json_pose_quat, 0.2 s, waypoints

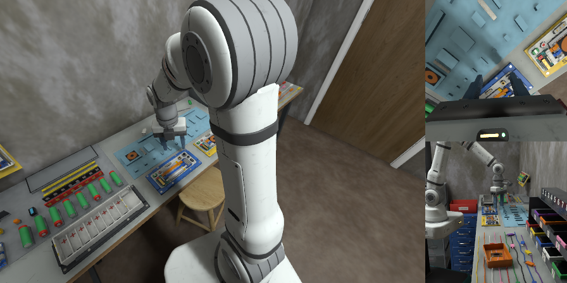R 472 82 47, 0 0 -100, -28 -96 0, 57. Camera -3 120 557, 63 -26 -73, -38 -92 0
{"arm": {"position": [0.472, 0.082, 0.047], "rotation": [0.001, 0.990, -0.143, 0.000], "gripper": 0.057}}

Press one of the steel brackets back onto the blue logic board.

{"arm": {"position": [0.501, 0.076, 0.047], "rotation": [0.001, 0.975, -0.224, -0.001]}}
